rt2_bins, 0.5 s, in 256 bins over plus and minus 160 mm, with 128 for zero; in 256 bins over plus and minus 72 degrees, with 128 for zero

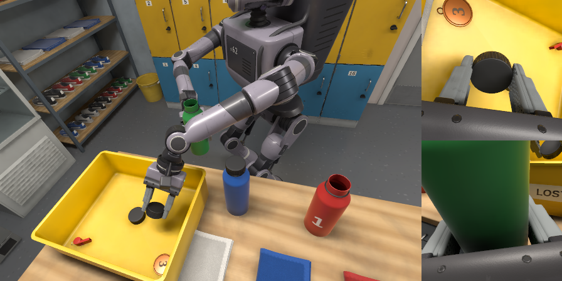R 481 251 111, 27 95 -17, 96 -27 0, 73. L 693 427 104, 58 22 -79, 69 -64 33, 48. Camera 643 783 645, -26 -66 -71, -88 46 -11

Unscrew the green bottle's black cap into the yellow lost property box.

0 128 128 128 128 128 128 85 128 128 94 128 128 128 152
